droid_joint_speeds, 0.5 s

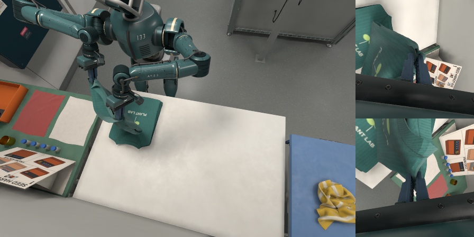R joints 141 33 -103 126 -77 89 16, 375 -123 1187, 50 -17 -85, 80 -28 53, 7. L joints 117 33 -93 97 93 -75 -47, 534 80 1191, 48 -20 -85, 78 -33 52, 6. Torso joints 417. Base. Camera 737 437 1886, -33 -14 -93, -23 97 -6

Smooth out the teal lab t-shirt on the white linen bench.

[0.02, -0.05, 0.01, 0.00, 0.05, 0.03, 0.12, 0.93, -0.05, -0.08, 0.03, -0.14, 0.02, 0.04, -0.17, 0.95, 0.000, 0.000, 0.000, 0.000]
